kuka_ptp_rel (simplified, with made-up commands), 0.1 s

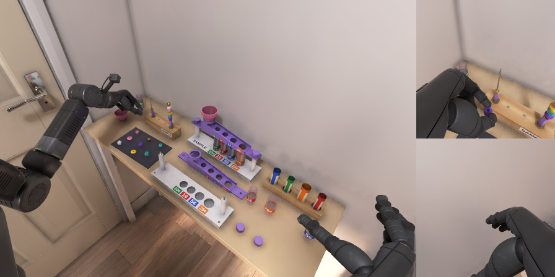R joints 0 32 3 131 -147 40 -105, 469 -215 337, 58 76 -29, 81 -53 24, 96, tips 15 -12 123, 21 106 124, 4 106 125, -13 107 122, -28 104 102. L joints 5 17 35 98 22 -63 40, 461 512 115, 53 -31 -79, -51 -86 0, 3, tips 15 -33 124, 16 -58 126, 6 -44 69, -10 -41 62, -21 -40 56. Torso joints 388. Base. Camera 189 -222 659, 47 56 -68, 77 -64 2

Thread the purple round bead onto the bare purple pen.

L: PTP_REL {A1 2.27, A2 1.20, A3 -0.27, A4 -0.53, A5 -1.33, A6 -1.99, A7 1.32}
L: GRIP(0.0)
